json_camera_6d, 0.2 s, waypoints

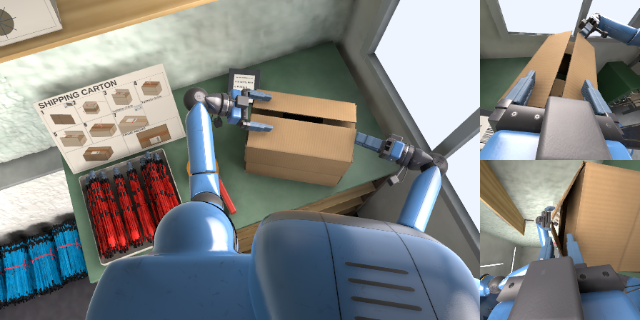R 362 -64 1276, -91 -36 22, 18 12 98, 28. L 84 -144 1287, 94 13 31, -1 93 -37, 94. Base. Camera 1416, 0 -37 -93
{"right": {"position": [0.362, -0.064, 1.276], "rotation": [0.381, -0.923, 0.046, 0.182, 0.124, 0.975], "gripper": 0.028}, "left": {"position": [0.084, -0.144, 1.287], "rotation": [0.339, -0.344, -0.876, -0.007, 0.930, -0.368], "gripper": 0.094}, "base": [0.000, 0.000, 0.000]}

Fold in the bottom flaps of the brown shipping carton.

{"right": {"position": [0.376, -0.061, 1.275], "rotation": [0.417, -0.908, 0.033, 0.199, 0.126, 0.972], "gripper": 0.028}, "left": {"position": [0.085, -0.143, 1.290], "rotation": [0.343, -0.344, -0.874, -0.004, 0.930, -0.368], "gripper": 0.094}, "base": [0.000, 0.000, 0.000]}
